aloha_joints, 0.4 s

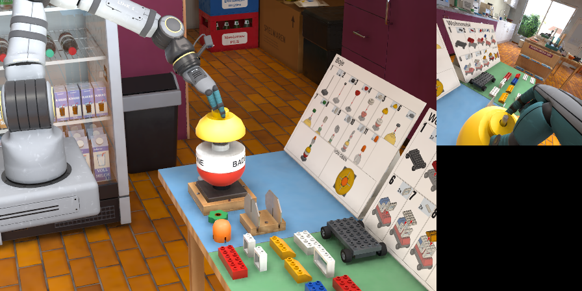R joints 98 -32 101 116 -15 44 119, 481 -18 231, 41 -2 -91, -4 -100 1, 23, tips 13 13 104, 12 59 105, 6 38 53. Torso joints 517. Base. Camera -53 -1454 805, 32 86 -40, 94 -35 -1
[1.707, -0.559, 1.769, 2.025, -0.256, 0.764, 2.085, 0.28, 0.013, 0.013, 0.104, 0.012, 0.059, 0.105, 0.006, 0.038, 0.053, 0.517, 0.000, 0.000, 0.000]

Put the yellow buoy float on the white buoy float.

[1.779, -0.609, 1.859, 2.055, -0.237, 0.687, 2.125, 0.10, 0.014, 0.033, 0.100, 0.015, 0.040, 0.100, 0.006, 0.038, 0.053, 0.518, 0.000, 0.000, 0.000]
